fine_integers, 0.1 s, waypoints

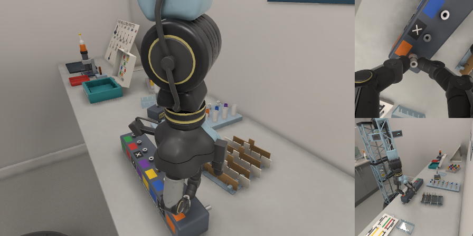R 542 -328 95, 4 4 -100, 81 59 6, 7, tips 0 -17 176, 30 95 176, 0 14 178, -30 95 176. Base. Camera 405 -584 434, 37 78 -50, 90 -44 -2
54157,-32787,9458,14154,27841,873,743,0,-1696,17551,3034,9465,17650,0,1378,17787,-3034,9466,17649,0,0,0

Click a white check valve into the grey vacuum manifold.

54029,-32668,8362,14125,27796,770,0,0,-842,17198,3034,9442,17642,0,69,17226,-3034,9443,17642,22,0,0
